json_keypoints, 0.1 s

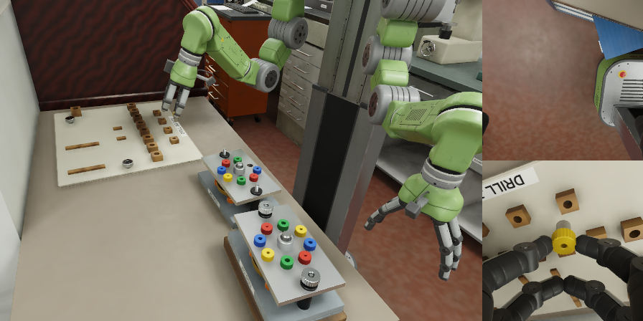R 479 -217 114, 30 -18 -94, 50 86 0, 16, tips 19 -14 146, 18 17 147, -18 7 143, -18 -6 143. L 358 467 73, 0 0 -100, 0 -100 0, 126, tips 18 74 147, 18 -74 147, -18 -74 147, -18 74 147. Base. Camera 914 590 520, -57 -63 -53, -77 64 7
{"right": {"points": [442.4, -195.5, 226.7, 469.9, -232.4, 114.4, 487.9, -201.7, 114.4], "thumb": [18.8, -14.3, 146.5], "index": [18.4, 17.3, 146.9], "middle": [-18.4, 6.7, 143.0], "ring": [-18.4, -6.1, 143.2]}, "left": {"points": [358.0, 467.1, 192.7, 357.7, 393.9, 72.7, 357.6, 540.0, 72.6], "thumb": [18.4, 74.0, 146.6], "index": [18.4, -74.1, 146.5], "middle": [-18.4, -74.1, 146.5], "ring": [-18.4, 74.1, 146.5]}, "base": [0.0, 0.0, 0.000]}

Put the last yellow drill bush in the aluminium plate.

{"right": {"points": [437.2, -134.8, 233.1, 465.9, -167.7, 120.9, 477.7, -150.8, 120.8], "thumb": [18.8, -3.8, 142.5], "index": [18.4, 0.9, 140.9], "middle": [-18.4, 1.7, 141.0], "ring": [-18.4, -1.1, 141.2]}, "left": {"points": [357.9, 467.3, 192.6, 357.7, 394.0, 72.8, 357.7, 540.1, 72.5]}}
